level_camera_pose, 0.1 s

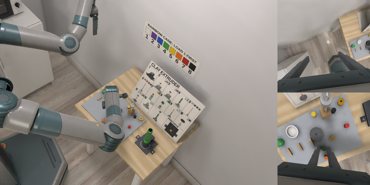R 8 1407 802, 0 100 0, 21 0 -98, 30. L -152 1123 1270, 0 100 0, 52 0 -85, 128. Base. Camera 1434, 11 81 58, 99 -13 0
R502852450500600500521500402030 L462781568500600500552500415128 B500500500

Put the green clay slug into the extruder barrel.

R502852450500600500521500402014
